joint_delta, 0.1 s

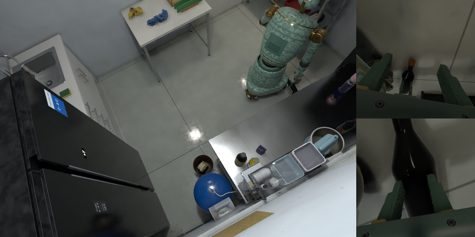R joints 16 6 -8 33 16 -21 125, 215 -274 81, 0 0 -100, 87 -50 0, 35. L joints 52 29 -77 84 70 -62 -53, 398 84 270, -18 -33 -93, 86 -51 1, 70. Torso joints 8. Base. Camera -1470 -567 2518, 15 38 -91, 72 -68 -16

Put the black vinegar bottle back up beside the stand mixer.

R504500498492502503497496 L500500500499500500500500 B500500500
